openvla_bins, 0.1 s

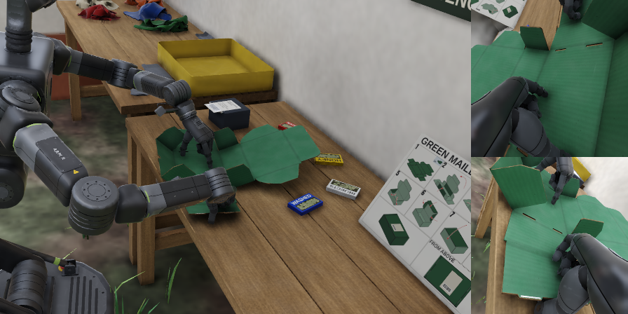R -61 155 1460, -7 78 62, 13 -61 78, 29, tips 17 17 107, 16 78 108, 6 43 74, -10 40 66, -21 39 59. L -123 7 1688, -8 88 47, -82 -33 47, 69, tips 15 12 122, 16 -101 125, 6 -43 74, -10 -40 66, -22 -39 60. Base. Camera 851, 9 -87 -49

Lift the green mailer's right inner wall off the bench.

128 121 126 128 128 128 77 128 128 128 128 128 128 128 128 128 128 128 128 128 128 128 128 128 128 128 128 128 145 128 128 128 128 128 128 128 128 128 128 128 128 128 128 128 128 128 128
